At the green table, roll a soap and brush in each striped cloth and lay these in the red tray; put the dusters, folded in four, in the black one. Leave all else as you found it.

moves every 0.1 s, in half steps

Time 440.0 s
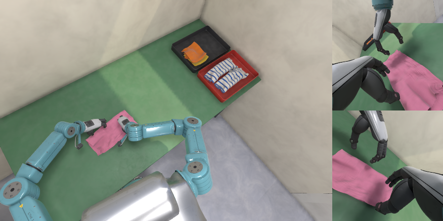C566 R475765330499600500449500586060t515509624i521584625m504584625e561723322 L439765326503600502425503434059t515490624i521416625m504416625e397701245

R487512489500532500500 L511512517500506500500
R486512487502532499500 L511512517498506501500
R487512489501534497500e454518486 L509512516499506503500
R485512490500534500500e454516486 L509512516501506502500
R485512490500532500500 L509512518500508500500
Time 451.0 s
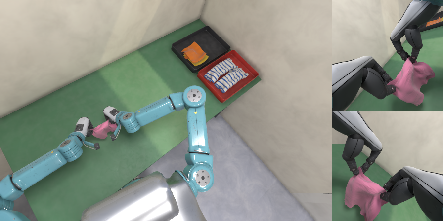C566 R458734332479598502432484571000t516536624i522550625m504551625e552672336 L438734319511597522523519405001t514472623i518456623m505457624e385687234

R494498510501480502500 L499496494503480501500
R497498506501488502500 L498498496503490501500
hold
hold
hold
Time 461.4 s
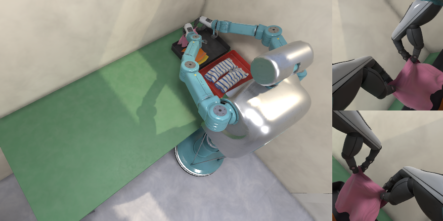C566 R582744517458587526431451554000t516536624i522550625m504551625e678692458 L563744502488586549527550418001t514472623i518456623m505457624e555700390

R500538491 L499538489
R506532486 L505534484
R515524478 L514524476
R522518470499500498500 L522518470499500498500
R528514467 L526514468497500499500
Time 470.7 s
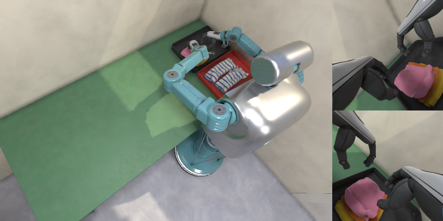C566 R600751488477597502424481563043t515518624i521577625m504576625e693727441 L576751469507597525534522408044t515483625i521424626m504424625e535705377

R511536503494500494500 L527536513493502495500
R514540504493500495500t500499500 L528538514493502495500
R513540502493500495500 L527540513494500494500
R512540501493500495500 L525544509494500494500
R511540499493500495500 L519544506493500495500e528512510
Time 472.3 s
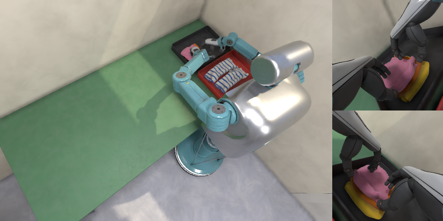C566 R605769488485599492423494564045t515517624i521577625m504577625e692729439 L586771473515598515534509407046t515484625i521423626m504423625e548712382

R499520498 L500522500
R499520498 L501520502
R499518498497502499500 L501518502498500501500
R497512499 L500516500
R500506500500500500500
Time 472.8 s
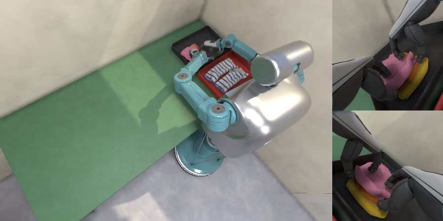C566 R605774487486599490424496564046t515517624i521577625m504577625e691730438 L586776473515598514535508406046t515484625i521423626m504423625e550714382

R500502500
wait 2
Rt500503500i500497500m500497500 Lt500496500i500503500m500503500
Rt500505500i500495500m500495500 Lt500493500i500506500m500505500
Ri500495500m500495500
Rt500504500i500495500m500495500 Lt500495500i500506500m500505500
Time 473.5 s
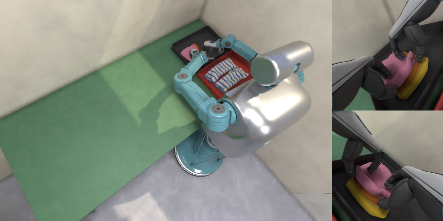C566 R605774487486599491423495564038t515520624i521573625m504573625e691730438 L586776473515598514535508407036t515478625i521428626m504427625e550714381

Rt500504500i500495500m500495500 Lt500495500i500506500m500505500
Ri500495500m500495500 Lt500495500i500506500m500505500
Rt500503500i500495500m500495500 Lt500495500i500506500m500505500
Rt500504500i500495500m500495500 Lt500495500i500506500m500505500
Rt500504500i500495500m500495500 Lt500495500i500506500m500505500
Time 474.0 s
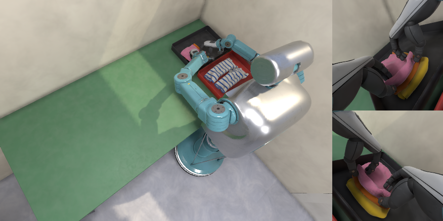C566 R605774487486599491423495564027t515524624i521567625m504567625e691730438 L586776473515598514535508407023t515473625i521435626m504433625e550714381

Rt500504500i500495500m500495500 Lt500495500i500506500m500505500
Rt500504500i500495500m500494500 Lt500495500i500506500m500505500
Rt500504500i500495500m500494500 Lt500494500i500507500m500505500
Rt500504500i500494500m500494500 Lt500494500i500507500m500505500
Rt500504500i500494500m500494500 Lt500494500i500507500m500505500
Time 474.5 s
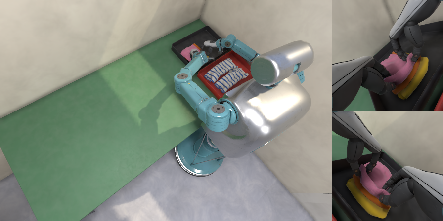C566 R605774487486599491423495564014t516530624i521559626m504558626e691730438 L586776473515598514535508407008t515465625i521444626m504440625e550714381

Rt500504500i500494500m500494500 Lt500494500i500508499m500506500
Rt499505500i500494500m500494500 Lt500493499i500507498m500506500
Rt499505500i500494499m500494499 Lt500490499m500506499
Rt499505500i500493498m500494499 Lt500495498i499502499m500507499
Rt500506499 Li499503499m500507499
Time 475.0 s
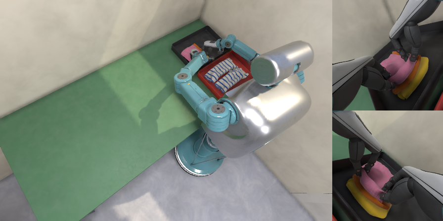C566 R605774487486599491423495564002t515534625i521552626m504550626e691730438 L586776473515598514535508407001t515464626i522448626m504446626e550714381

Rt500503499i500498499m500498499 Lt500492498i499504499m501502499
Rt500509497i499495498m501497498 Lt501486496i499506498m501502498
Rt501514495i499492497m501495497 Lt501480494i499509496m501503497
Rt501517494i499490496m501494497 Lt502479493i499512495m500506497
hold
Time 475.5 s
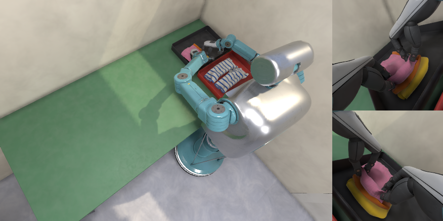C566 R605774487486599491423495564000t515535625i522550625m504549626e691730438 L586776473515598514535508407000t515463626i522448626m504447626e550714381

Rt501516495
Lm501506497
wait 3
R501492502 L500492500
R499484503 L498484501
R497476504 L495476503
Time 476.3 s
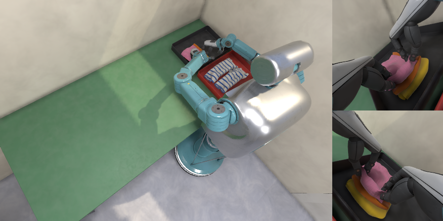C566 R605773488486599491423495564000t515535625i522550625m504549626e691730438 L586774473515598514535508406000t516463626i524449626m504447626e550714382

R496472505 L496470505499500498500
R496468505 L497466504
R497468504 L497466504
R499474503 L496472502e489482506
R497480504 L496480502
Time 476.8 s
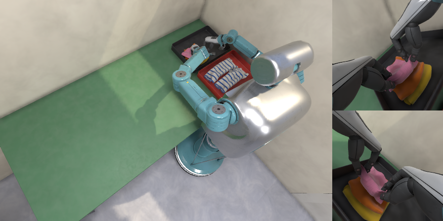C566 R604765489486599491423495564000t515535625i522550625m504549626e691728441 L585766474516598514535507406000t516463626i524449626m504447626e547710382

L496488502
R500496500
hold
R500500500
hold
R498498501 L500498500
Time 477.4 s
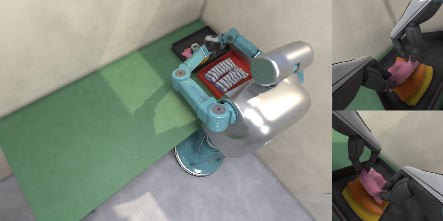C566 R604764489486599491423495564000t515535625i522550625m504549626e691727441 L585765474516598514535507406000t516463626i524449626m504447626e546709383

R497488504 L497488504
R494476506 L495474507
R491464509 L491462509
R491456512 L490452510
R491452512 L488450511
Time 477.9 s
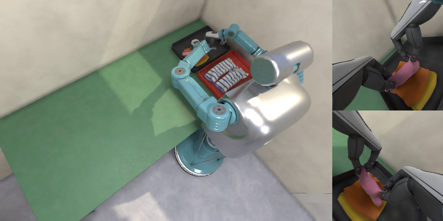C566 R602757491486599491423495564000t515535625i522550625m504549626e688725444 L583757476516598514535507406000t516463626i524449626m504447626e545705384

R490450510 L491448512
R493450508 L493448508e492468507
R497448506 L496446505e492466507
R499446503 L496446502e491470505
R498448501 L498448501
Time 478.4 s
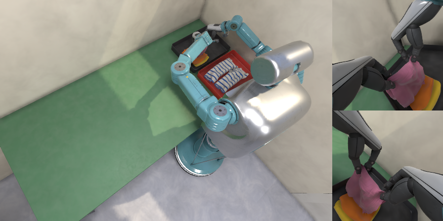C566 R600741492486599491423495564000t515535625i522550625m504549626e685719448 L581741477516598514535508406000t516463626i524449626m504447626e543697385

R500456500 L498456501
R501466502 L498466501
R501482502 L500482500
hold
R500500500
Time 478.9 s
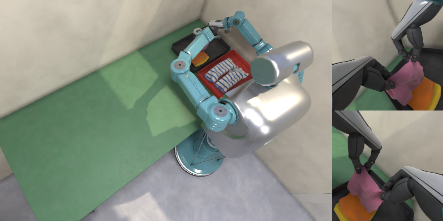C566 R600736493486599491423495564000t515535625i522550625m504549626e684716449 L581736478516598514535507406000t516463626i524449626m504447626e542694386

hold
hold
hold
hold
hold
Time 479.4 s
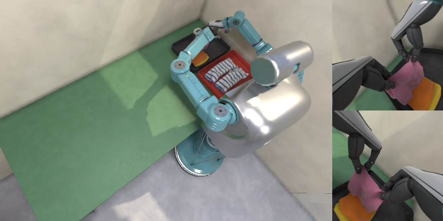C566 R600735493486599491423495564000t515535625i522550625m504549626e684716449 L581736478516598514535507406000t516463626i524449626m504447626e542694386

hold
hold
hold
hold
hold
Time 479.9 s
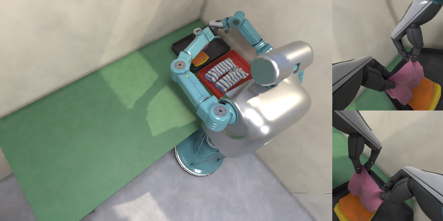C566 R600735493486599491423495564000t515535625i522550625m504549626e684716449 L581736478516598514535507406000t516463626i524449626m504447626e542694386

hold
hold
hold
hold
hold
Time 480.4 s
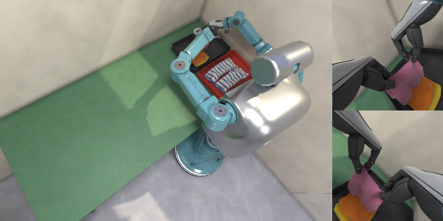C566 R600735493486599491423495564000t515535625i522550625m504549626e684716449 L581736478516598514535507406000t516463626i524449626m504447626e542694386

hold
hold
hold
hold
hold
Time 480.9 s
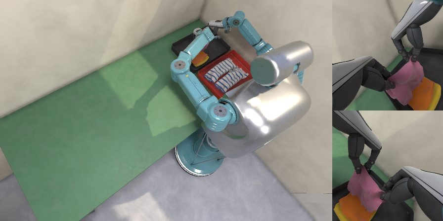C566 R600735493486599491423495564000t515535625i522550625m504549626e684716449 L581736478516598514535507406000t516463626i524449626m504447626e542694386

hold
hold
hold
hold
hold
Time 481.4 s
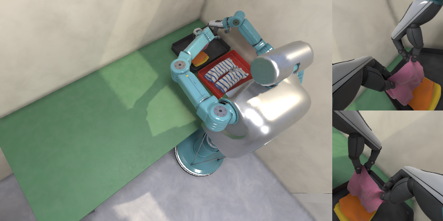C566 R600735493486599491423495564000t515535625i522550625m504549626e684716449 L581736478516598514535507406000t516463626i524449626m504447626e542694386

hold
hold
hold
hold
hold
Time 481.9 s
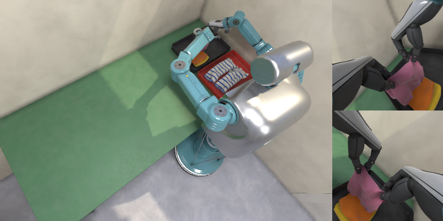C566 R600735493486599491423495564000t515535625i522550625m504549626e684716449 L581736478516598514535507406000t516463626i524449626m504447626e542694386

hold
hold
R491500512505500504500 L491498512507500505500
R482498526512500509500 L482498526512500509500
R473498538518500513500 L473500538517500514500
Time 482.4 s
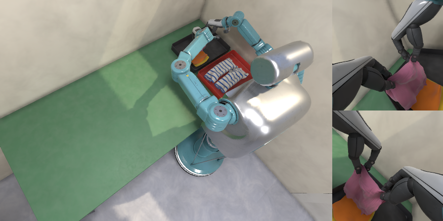C566 R598735497482598496424488564000t515535625i522550625m504549626e684717449 L578735481511597519534514407000t516463626i524449626m504447626e543694386

R467500545522500515500 L467500545520500516500
R465500549523500517500 L465500549524500519500
R465500549524500519500 L465500549524500519500e514502506
R467506548521500518500 L466506546522500515500e517504507
R469512544520500516500 L467510545521500514500
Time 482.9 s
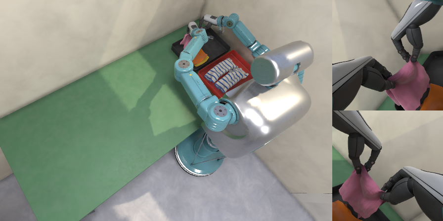C566 R588736510467593515427464559000t515535625i522550625m504549626e678719448 L568736495496592538530538412000t516463626i524449626m504447626e547695388

R472518540518500513500 L469520539518500513500
R475526534515500510500 L475526534515500510500
R483530523509500509500 L485530522511500508500
R492532511506500506500 L492532511507500505500
R500534500 L500534500
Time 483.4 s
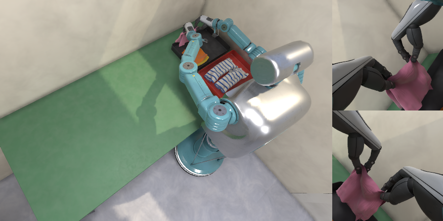C566 R583743517459588524430453554000t515535625i522550625m504549626e673721446 L563743502490587548527549417000t516463626i524448626m504447626e554700389

R505534493 L507534492
R512530484 L512530484
R520524478499502498500 L517524477497500499500
R524518473 L523518472
R527516470498500496500 L526516468497500499500e480510488
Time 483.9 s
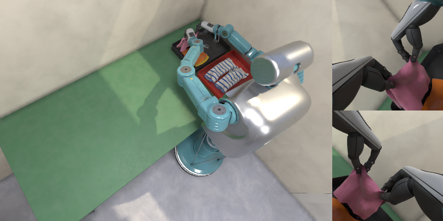C566 R587750511460589524431454555000t515535625i522550625m504549626e678726443 L568750496490588547527548416000t516463626i524448626m504447626e552705387

R526516468 L526516468496498497500e481508490
R527516470497500499500 L525516471e485510490
R525520471496500497500 L525518471496500497500
R526520472496500497500 L525520471
R523522472496500497500 L523524472496500497500
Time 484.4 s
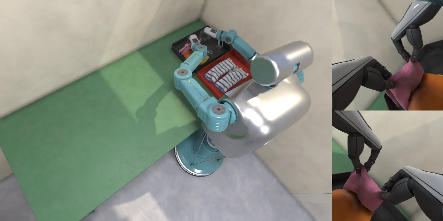C566 R594754504462590522430456556000t515535625i522550625m504549626e687731438 L574754489491589545528545415000t516463626i524448626m504447626e549709384

R523524472496500497500 L522524472496500497500
R522526474496500497500 L522526472495500496500
R522526474496500497500 L522526472
R521524475495500496500 L522526474496500497500
R521526475495500496500 L521526475496502497500
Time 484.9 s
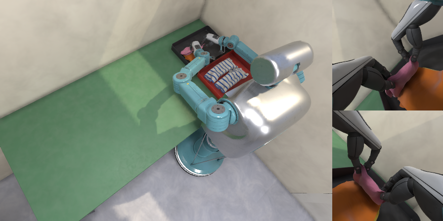C566 R600761496465592519428461558000t515535625i522550625m504549626e694734434 L581762481494591542529541414000t516463626i524448626m504447626e548714381

R519526476496500497500 L519526476495500496500e500508496
R518528479496498497500 L517526477494500497500
R517526482495498496500 L516526480494500497500
R515526481494500497500 L515528481495500496500
R512524484494500497500 L512524484496500497500
